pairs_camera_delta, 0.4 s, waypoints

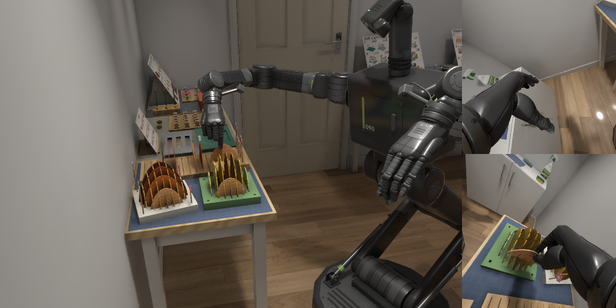R -36 -30 1267, 8 95 29, 2 29 -96, 0, tips 15 41 124, 16 52 126, 7 45 63, -10 43 56, -22 42 51. L 362 64 803, 6 91 40, 87 -24 43, 96, tips 15 12 123, 21 -106 124, 4 -106 125, -13 -107 122, -28 -104 102. Base. Camera 629, -5 -91 -40

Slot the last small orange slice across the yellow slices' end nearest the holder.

R: position x=+2 y=+25 z=+11 thumb thumb_x=+1 thumb_y=+13 thumb_z=-4 index index_x=+2 index_y=-13 index_z=-5 middle middle_x=+0 middle_y=+0 middle_z=+0 ring ring_x=+0 ring_y=+0 ring_z=+0 little little_x=+1 little_y=+0 little_z=+0 | base forward=+0 left=+0 turn_left=+0.0
